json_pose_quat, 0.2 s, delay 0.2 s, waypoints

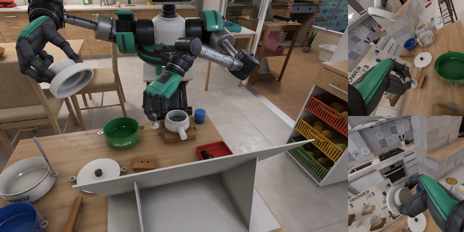R 638 -277 344, 46 62 -63, 80 -60 -1, 50, tips 14 14 124, 24 79 125, 6 80 125, -10 43 56, -22 42 51. L 573 -89 167, 10 -10 -99, -68 72 -14, 6, tips 15 -36 124, 25 -57 126, 6 -56 125, -10 -42 56, -22 -42 51. Base. Camera 1049 -89 508, -80 10 -59, 11 99 2
{"right": {"position": [0.638, -0.277, 0.344], "rotation": [0.196, -0.811, -0.400, -0.380], "gripper": 0.050, "thumb": [0.014, 0.014, 0.124], "index": [0.024, 0.079, 0.125], "middle": [0.006, 0.080, 0.125], "ring": [-0.010, 0.043, 0.056], "little": [-0.022, 0.042, 0.051]}, "left": {"position": [0.573, -0.089, 0.167], "rotation": [0.028, -0.371, 0.926, -0.065], "gripper": 0.006, "thumb": [0.015, -0.036, 0.124], "index": [0.025, -0.057, 0.126], "middle": [0.006, -0.056, 0.125], "ring": [-0.010, -0.042, 0.056], "little": [-0.022, -0.042, 0.051]}, "base": [0.000, 0.000, 0.000]}

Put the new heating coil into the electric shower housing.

{"right": {"position": [0.639, -0.276, 0.345], "rotation": [0.195, -0.809, -0.407, -0.378], "gripper": 0.035, "thumb": [0.016, 0.041, 0.119], "index": [0.023, 0.067, 0.123], "middle": [0.005, 0.067, 0.122], "ring": [-0.011, 0.042, 0.056], "little": [-0.021, 0.041, 0.052]}, "left": {"position": [0.499, -0.031, 0.167], "rotation": [0.027, -0.391, 0.918, -0.061], "gripper": 0.000, "thumb": [0.018, -0.048, 0.120], "index": [0.023, -0.050, 0.124], "middle": [0.006, -0.052, 0.124], "ring": [-0.009, -0.041, 0.057], "little": [-0.021, -0.040, 0.053]}, "base": [0.001, 0.000, 0.000]}
